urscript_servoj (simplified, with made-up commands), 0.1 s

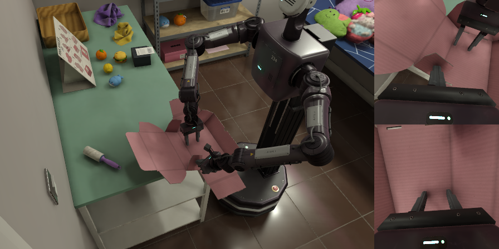R joints 75 20 -100 81 -63 -6 -124, 473 -10 796, -1 20 -98, 100 5 0, 49. L joints 83 58 -120 98 -15 13 -116, 514 149 842, 28 -65 -70, -92 -40 0, 0. Torso joints 740. Base. Camera 925 847 2015, -29 -60 -75, -92 39 4
right: servoj([1.3011, 0.3463, -1.7456, 1.4214, -1.0927, -0.1030, -2.1566])
right: rq_move(140)
left: servoj([1.4568, 1.0119, -2.0963, 1.7168, -0.2596, 0.2278, -2.0223])
left: rq_move(255)
set_torso([0.740])
set_base([0.000, 0.000, 0.0000])

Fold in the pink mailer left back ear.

right: servoj([1.2825, 0.3437, -1.7588, 1.4057, -1.0701, -0.1098, -2.1717])
left: servoj([1.4629, 1.0382, -2.1218, 1.6136, -0.2188, 0.4492, -2.1212])
set_torso([0.739])
set_base([0.000, 0.000, -0.0002])
